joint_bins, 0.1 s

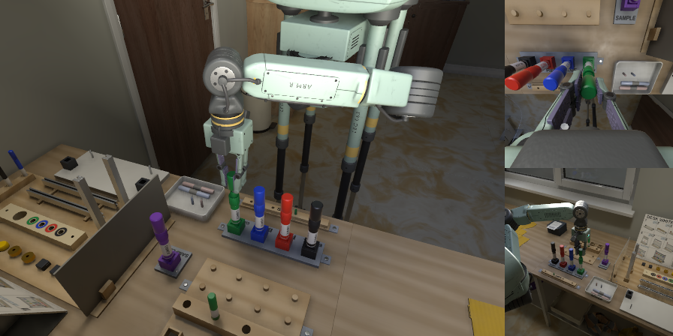R joints -65 108 72 115 66 98 113, 630 23 920, 0 0 -100, 21 -98 0, 23. Torso joints 563. Base. Camera 1020 357 1355, -64 -46 -62, -57 82 -2

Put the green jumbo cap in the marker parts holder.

130 129 128 123 128 130 130 0 128 128 128 128
